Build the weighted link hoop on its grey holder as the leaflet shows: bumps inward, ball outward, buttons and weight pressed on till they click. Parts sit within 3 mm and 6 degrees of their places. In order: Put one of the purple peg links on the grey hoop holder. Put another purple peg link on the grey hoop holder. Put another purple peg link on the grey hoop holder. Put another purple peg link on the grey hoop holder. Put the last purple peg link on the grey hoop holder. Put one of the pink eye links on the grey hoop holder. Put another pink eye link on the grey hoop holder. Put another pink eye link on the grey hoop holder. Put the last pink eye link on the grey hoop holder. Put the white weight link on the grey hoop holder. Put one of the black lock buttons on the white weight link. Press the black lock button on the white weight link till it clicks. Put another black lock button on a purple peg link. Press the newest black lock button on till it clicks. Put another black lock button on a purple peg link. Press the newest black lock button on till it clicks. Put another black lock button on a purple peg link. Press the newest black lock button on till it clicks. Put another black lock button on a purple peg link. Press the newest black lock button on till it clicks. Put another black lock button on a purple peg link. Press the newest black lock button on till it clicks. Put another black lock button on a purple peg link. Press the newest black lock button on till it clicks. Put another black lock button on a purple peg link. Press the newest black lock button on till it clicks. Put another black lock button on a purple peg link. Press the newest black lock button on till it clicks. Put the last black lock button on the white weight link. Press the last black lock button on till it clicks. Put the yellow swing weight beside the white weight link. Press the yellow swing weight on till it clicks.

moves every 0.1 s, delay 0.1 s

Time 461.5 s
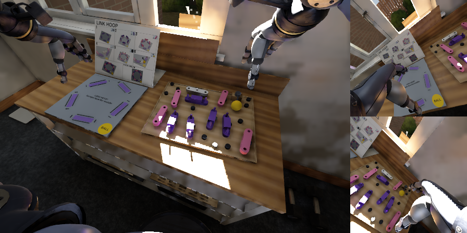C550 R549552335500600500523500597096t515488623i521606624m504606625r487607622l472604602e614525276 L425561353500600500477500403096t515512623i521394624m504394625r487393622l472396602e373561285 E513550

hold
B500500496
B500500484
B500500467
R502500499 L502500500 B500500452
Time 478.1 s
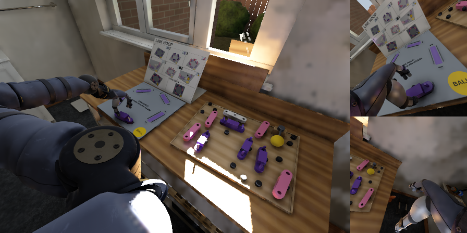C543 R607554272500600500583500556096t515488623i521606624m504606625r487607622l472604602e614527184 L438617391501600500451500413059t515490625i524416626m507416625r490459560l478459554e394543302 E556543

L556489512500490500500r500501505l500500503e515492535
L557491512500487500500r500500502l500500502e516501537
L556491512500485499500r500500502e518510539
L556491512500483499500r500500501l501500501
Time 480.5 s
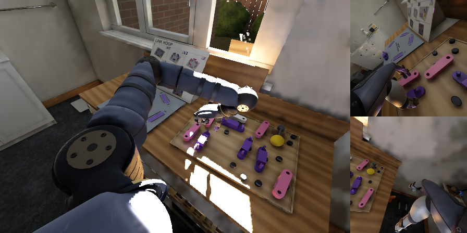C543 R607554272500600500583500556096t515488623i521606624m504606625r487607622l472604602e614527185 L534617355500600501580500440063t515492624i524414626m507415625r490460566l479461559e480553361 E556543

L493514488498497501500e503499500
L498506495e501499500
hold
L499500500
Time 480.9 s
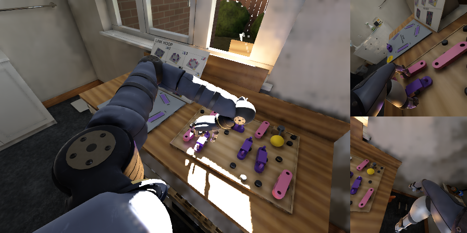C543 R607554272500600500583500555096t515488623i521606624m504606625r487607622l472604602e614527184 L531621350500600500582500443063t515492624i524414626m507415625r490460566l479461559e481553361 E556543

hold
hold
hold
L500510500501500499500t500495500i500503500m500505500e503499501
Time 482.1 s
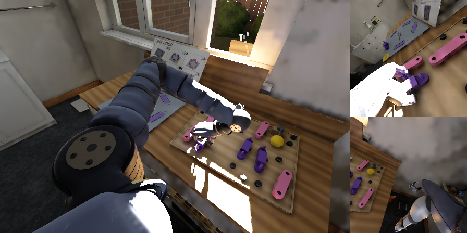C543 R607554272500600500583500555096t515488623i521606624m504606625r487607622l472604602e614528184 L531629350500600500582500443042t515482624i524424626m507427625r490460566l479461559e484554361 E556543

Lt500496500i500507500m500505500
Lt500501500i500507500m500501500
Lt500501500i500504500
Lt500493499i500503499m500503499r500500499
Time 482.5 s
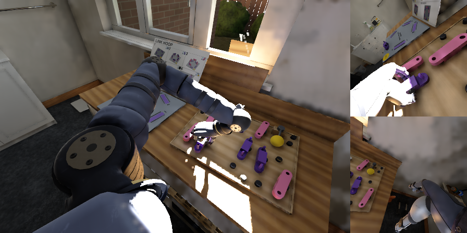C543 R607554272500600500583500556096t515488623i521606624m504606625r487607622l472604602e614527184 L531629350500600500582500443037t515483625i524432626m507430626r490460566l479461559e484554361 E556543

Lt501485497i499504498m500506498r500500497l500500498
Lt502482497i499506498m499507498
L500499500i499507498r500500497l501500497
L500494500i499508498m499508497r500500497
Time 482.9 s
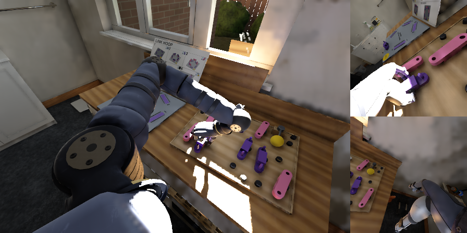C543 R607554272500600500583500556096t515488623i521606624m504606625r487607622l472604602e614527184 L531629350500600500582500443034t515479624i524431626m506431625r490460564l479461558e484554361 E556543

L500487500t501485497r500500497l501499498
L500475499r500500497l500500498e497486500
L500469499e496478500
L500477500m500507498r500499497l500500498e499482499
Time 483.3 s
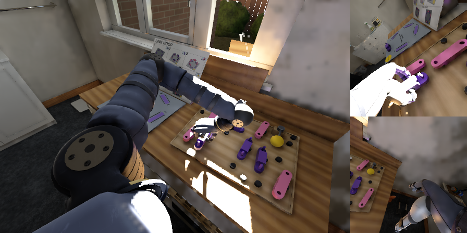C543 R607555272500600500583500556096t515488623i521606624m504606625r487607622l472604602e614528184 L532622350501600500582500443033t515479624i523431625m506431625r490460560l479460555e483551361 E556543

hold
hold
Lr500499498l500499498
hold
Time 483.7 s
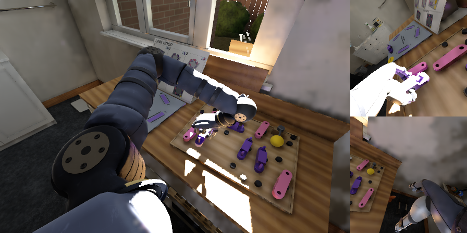C543 R607554272500600500583500556096t515488623i521606624m504606625r487607622l472604602e614528184 L531618350500600500582500443034t515479624i523431625m506431625r490459558l479460553e482546361 E556543

hold
L497491506500502500500t500485497r499499499l500499499e496491499
L494484515501505501500e489483499
L487485533501510501500e474489500
L479492549501515501500e460497500
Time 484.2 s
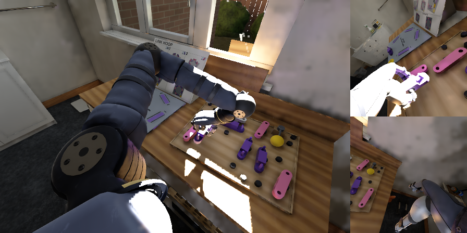C543 R607554272500600500583500556096t515488623i521606624m504606625r487607622l472604602e614527184 L530615353500600501580501440033t515479624i523431625m506431625r490458556l478458551e480543360 E556543

L474498557501517501500e450505499
L472500557502518501500
L470500556503517501500
L469499555503516501500
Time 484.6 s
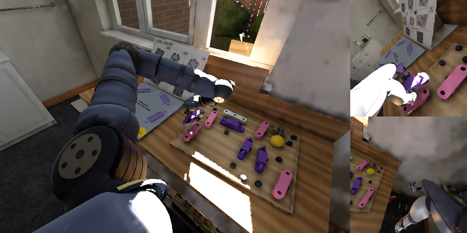C543 R607554272500600500583500556096t515488623i521606624m504606625r487607622l472604602e614527184 L521613375499600502564502423033t515479624i523431625m506431625r490458556l478458551e461544360 E556543

L467499554502515500500
L465499553502515500500
L462500552503514500500
L461499551503513500500
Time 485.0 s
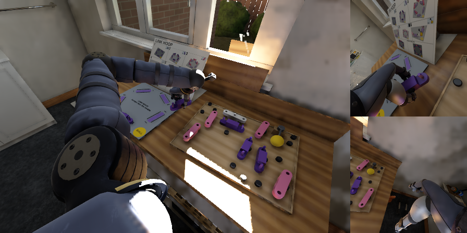C543 R607554272500600500583500556096t515488623i521606624m504606625r487607622l472604602e614527184 L507613399499600504545504411033t515479624i523431625m506431625r490458556l478458551e442549355 E556543

L459499549503512500500
L458499548503511500500
L456500546503510500500
L455500545502509500500
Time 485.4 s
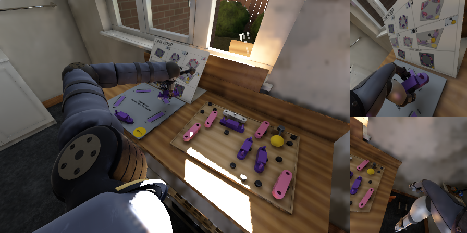C543 R607554272500600500583500556096t515488623i521606624m504606625r487607622l472604602e614527184 L490613420499600507528507404033t514479624i523431625m506431625r490458556l478458551e429554349 E556543

L453500543502508500500e490508491
L452499542503508500500
L450499540503507500500
L450501538503506500500
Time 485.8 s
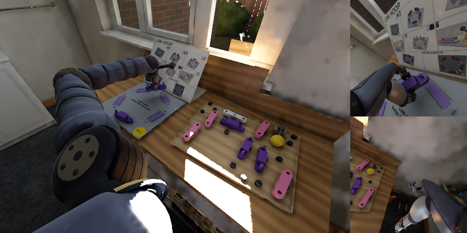C543 R607553272500600500583500556096t515488623i521606624m504606625r487607622l472604602e614527184 L468613440500600510514509401033t514479624i523431625m506431625r490458556l478458551e425556346 E556543

L455512533503504500500
L462524527502503500500
L476527517503501500500
L490523507
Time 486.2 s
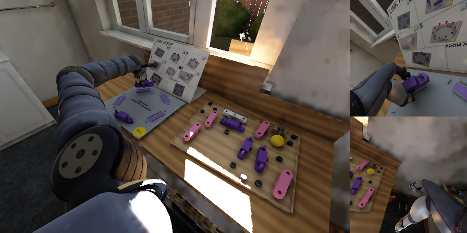C543 R607553272500600500583500556096t515488623i521606624m504606625r487607622l472604602e614527184 L450620453501599512508512401033t514479624i523431625m506431625r490458556l478458551e429555349 E556543

L498514501502500500500
hold
hold
hold
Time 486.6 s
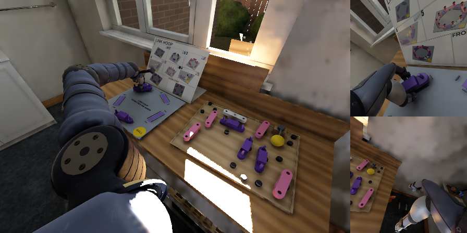C543 R607554272500600500583500556096t515488623i521606624m504606625r487607622l472604602e614527184 L449625454501599514508514401033t514479624i523431625m506431625r490458556l478458551e430555350 E556543

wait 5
L501500500
hold
hold
L500499500
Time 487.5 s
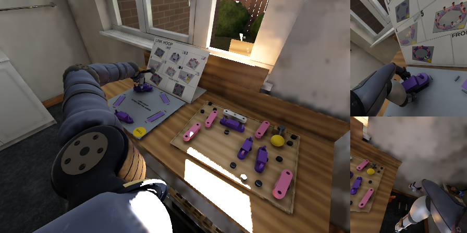C543 R607554272500600500583500556096t515488623i521606624m504606625r487607622l472604602e614527184 L450625454500599514508514401033t514479624i523431625m506431625r490458556l478458551e431555350 E556543

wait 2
L501502501500500499500
L502505502501500498500
L501505501
L500504500
L499502499
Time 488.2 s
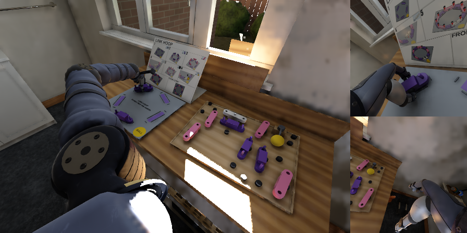C543 R607554272500600500583500556096t515488623i521606624m504606625r487607622l472604602e614527184 L450626455502599515509515401033t514479624i523431625m506431625r490458556l478458551e432555350 E556543

L499501498
L498500498499500500500
L497500498497500500500
L498500500494500501500
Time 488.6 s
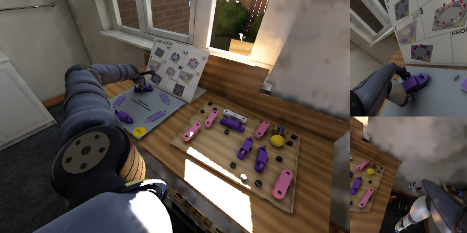C543 R607554272500600500583500556096t515488623i521606624m504606625r487607622l472604602e614527184 L449627454502599514509513401033t514479624i523431625m506431625r490458556l478458551e432555351 E556543

L499501502491500502500
L500502503491500502500
L500502502494500501500t502485497m500508497r500499500
L500501501497500500500
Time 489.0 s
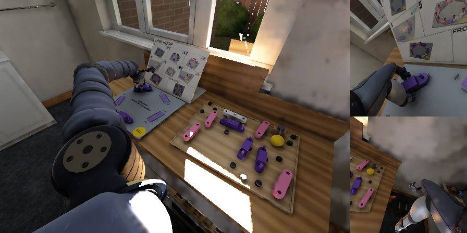C543 R607554272500600500583500555096t515488623i521606624m504606625r487607622l472604602e614527184 L449628455500600503508503400033t514479624i524431625m506431625r490458556l478458551e438555354 E556543

L501499501
hold
hold
hold
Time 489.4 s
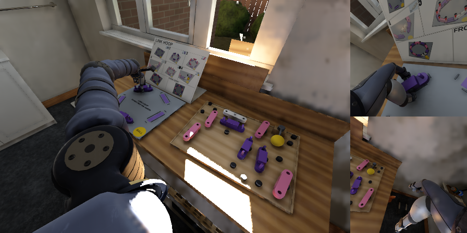C543 R607554272500600500583500556096t515488623i521606624m504606625r487607622l472604602e614527184 L450628455500600501508501400033t515479624i524431625m506431625r490457556l478458551e441555355 E556543

Lt501492499i500504499m500504499
Lt499500500i500501500m500501500
L500497500t500501500i500498500m500498500
L500495500t500502500i500497500m500497500
L500490500t500503500i500496500m500496500
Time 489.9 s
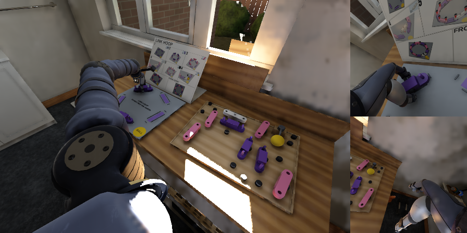C543 R607554272500600500583500556096t515488623i521606624m504606625r487607622l472604602e614527184 L450627455500600501508501400037t515482625i524430626m507430625r490457556l478458551e440555355 E556543

L500482499t500504500i500494500m500495500r500501502l500501501
L500469499t500501500r500503503l501503503
L504460499m500497500r500501505l501502505
L518463495499498500500r500501503
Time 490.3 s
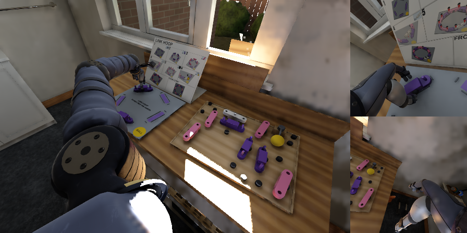C543 R607554272500600500583500556096t515488623i521606624m504606625r487607622l472604602e614527184 L450617455500600501508501400046t515484625i524423626m507424625r490459558l478461553e436553353 E556543

L534473490499496501500t500499500r500500502l500500502
L549485486500494501500r500500502l500499503
L557495482500493500500r500500502
L560500479500492500500r500500502l501500502
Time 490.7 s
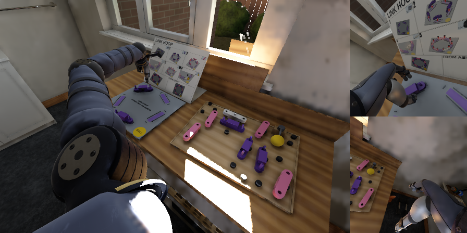C543 R607554272500600500583500556096t515488623i521606624m504606625r487607622l472604602e614527184 L465607450500600501515501401045t515483625i524423626m507423625r490459562l478460557e436552353 E556543

L560500477500492500500r500500502
L559500475499492500500r500500502l500500501
L557500472499491500500r500500502l500500501
L556500470499491500500
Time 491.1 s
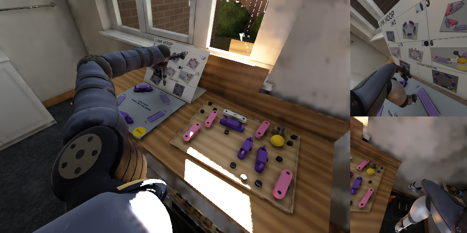C543 R607554272500600500583500555096t515488623i521606624m504606625r487607622l472604602e614527185 L491608440499600501527501404045t515483625i524423626m507423625r490459565l478460559e444549356 E556543

L555500469500492499500
L553500467500492499500e532491509
L552500464499492500500
L551500462499491500500
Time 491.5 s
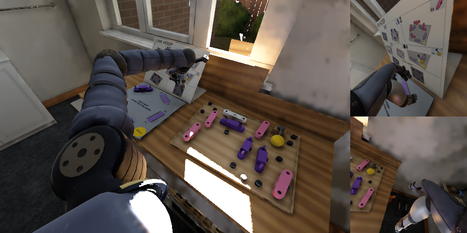C543 R607554272500600500583500556096t515488623i521606624m504606625r487607622l472604602e614527184 L511608428500600501537501407045t515483625i524423626m507423625r490459565l478460559e453547359 E556543

L550500460499491500500
L548500458499492500500e539494503
L545500456499492500500e540493501
L543500454500491500500e541495499
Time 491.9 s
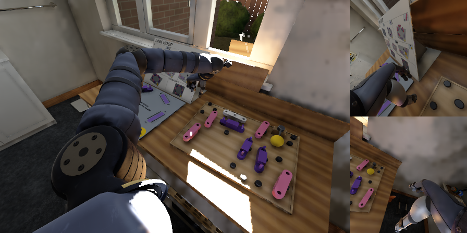C543 R607554272500600500583500555096t515488623i521606624m504606625r487607622l472604602e614527184 L532608411500600500549500413045t515483625i524423626m507423625r490459565l478460559e469545361 E556543

L542500453500491500500e541498497
L540500451499492500500e541499495
L538499450499492500500e540500493
L536500448499492500500e540501491
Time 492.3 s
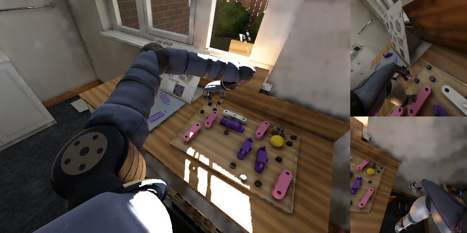C543 R607554272500600500583500555096t515488623i521606624m504606625r487607622l472604602e614527184 L552608388500600500561500421045t515483625i524423626m507423625r490459565l478460559e491544359 E556543

L534500447499492500500e540498488
L532500445499492500500e543488483
L530499445500492500500e544484479
L528499444500492500500e542483476
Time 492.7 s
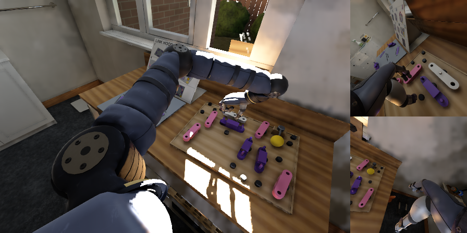C543 R607554272500600500583500555096t515488623i521606624m504606625r487607622l472604602e614527184 L564608368500600500569500428045t515483625i524423626m507423625r490459565l478460559e504542354 E556543

L525502445499492500500e541485473
L520514454499494500500e536493475
L514527467499496500500e527507482
L507531483e517516491
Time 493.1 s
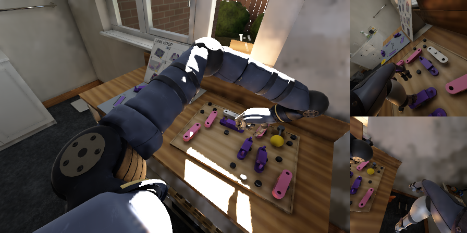C543 R607554272500600500583500556096t515488623i521606624m504606625r487607622l472604602e614527185 L575611345500600500576500435045t515483625i524423626m507423625r490459565l478460559e521536344 E556543

L502527494
L500515500
hold
L500500500
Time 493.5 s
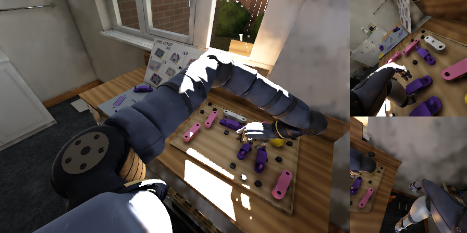C543 R607554272500600500583500556096t515488623i521606624m504606625r487607622l472604602e614528184 L577621341500600500578500437045t515483625i524423626m507423625r490459565l478460559e526542341 E556543

hold
hold
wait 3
L499499500
hold
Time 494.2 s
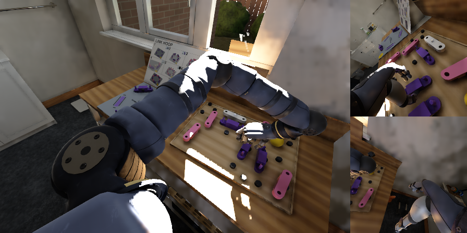C543 R607554272500600500583500555096t515488623i521606624m504606625r487607622l472604602e614528184 L577622341500600499577500437045t515483625i524423626m507423625r490459565l478460559e526542341 E556543

hold
hold
L499510500501499500500
L499519500
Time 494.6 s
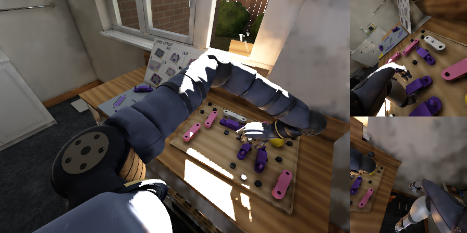C543 R607554272500600500583500555096t515488623i521606624m504606625r487607622l472604602e614528185 L576623341500600500578500437045t515483625i524423626m507423625r490459565l478460559e526543341 E556543

L499520500
L500514500
L500508500
hold
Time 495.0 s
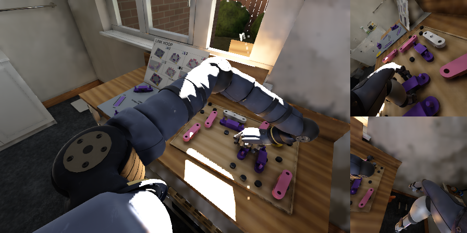C543 R607554272500600500583500556096t515488623i521606624m504606625r487607622l472604602e614528184 L576629341500600500578500437045t515483625i524423626m507423625r490459565l478460559e527546341 E556543

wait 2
Lt500494500i500505500m500505500
hold
Lt500495500i500505500m500505500
Lt500499500i500506500m500505500
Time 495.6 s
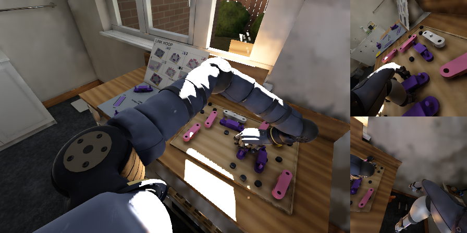C543 R607554272500600500583500556096t515488623i521606624m504606625r487607622l472604602e614528184 L576629341500600500578500437037t515479625i524427626m507427625r490459565l478460559e527547341 E556543

Li500501500m500501500
Lt500493498i500502499m500502499
Lt501486497i499503499m499504498r500500497l501500498
Lt501484497i499507499m499506498
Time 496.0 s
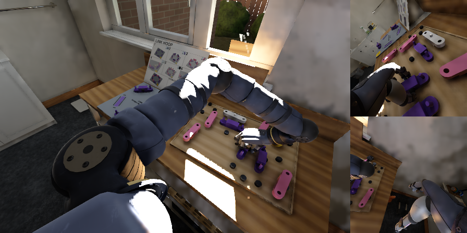C543 R607554272500600500583500556096t515488623i521606624m504606625r487607622l472604602e614528184 L576629341500600500578500437035t515478624i524429625m507428625r490459565l478461559e527547341 E556543

L500494500m500507498r500500497l501500497
L500487499t501486497i499508498r500500497
L500475500l500500498
L500468500r500500497l500500498
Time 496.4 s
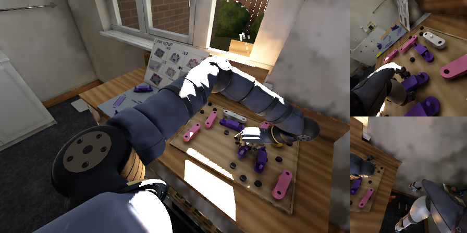C543 R607554272500600500583500556096t515488623i521606624m504606625r487607622l472604602e614528184 L576627341500600500578500437034t515477624i524429626m507428625r490459562l479460556e526546341 E556543

L500477500e497485500
Lm499507498r500499497l500499498
hold
L500500500r500499498l500499498
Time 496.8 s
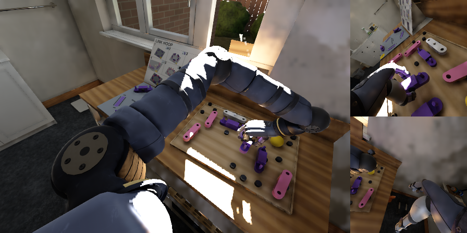C543 R607554272500600500583500556096t515488623i521606624m504606625r487607622l472604602e614528184 L576618341500600500578500437034t515477624i523429625m506428625r490459558l478460553e525540341 E556543

hold
hold
L496492506501505500500r500499499l500499499
L492485514501511501500
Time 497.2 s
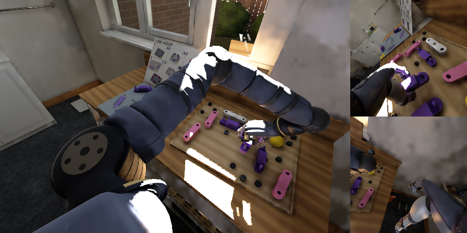C543 R607554272500600500583500555096t515488623i521606624m504606625r487607622l472604602e614528184 L576618341500600500577500437034t515477624i523429625m506428625r490458557l478459552e525540341 E556543

L485486527501521501500
L479493538502530501500
L474498544502534500500e451486524
L472499545501535500500e441494526
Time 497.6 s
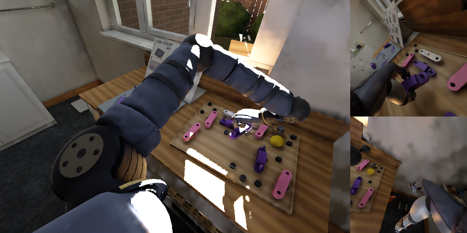C543 R607554272500600500583500556096t515488623i521606624m504606625r487607622l472604602e614528184 L569613354499600503551503414034t515477624i523429625m506428625r490458556l478458551e514535348 E556543

L469499545501535500500e428510528
L467500546502535500500e421520524
L463500547502535499500e415523515
L460500548502535499500e411523505
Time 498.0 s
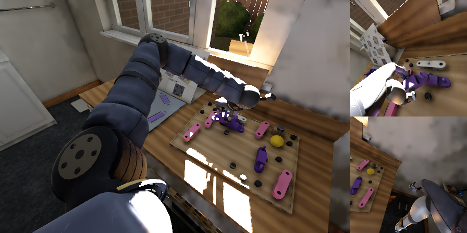C543 R607554272500600500583500556096t515488623i521606624m504606625r487607622l472604602e614528184 L554613376502600504495504400034t515477624i523429625m506428625r490458556l478458551e476539360 E556543

L458499548502534499500e413526495
L455499548502532499500
L454500545502529499500
L456499542501526498500
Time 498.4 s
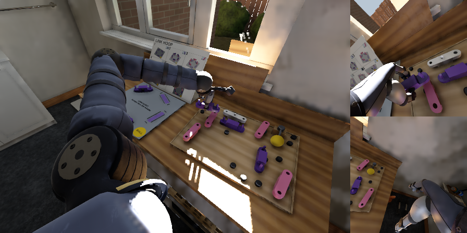C543 R607554272500600500583500556096t515488623i521606624m504606625r487607622l472604602e614527184 L536613396504600505450506414034t515477624i523429625m506428625r490458556l478458551e444549356 E556543

L458499538501523498500
L458499536501520498500
L457500534501518499500
L455499533502517499500t500486497r499499500
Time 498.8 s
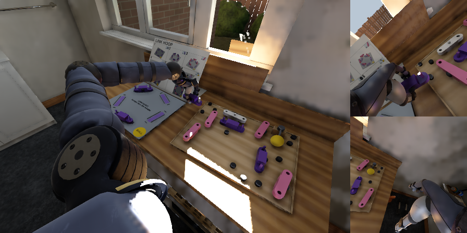C543 R607554272500600500583500556096t515488623i521606624m504606625r487607622l472604602e614527184 L518613411508600504427508433034t515477624i523429625m506428625r490458556l478458551e431554350 E556543

L452500533502517498500
L448500533501516498500
L446501532500515499500
L449511528500513499500
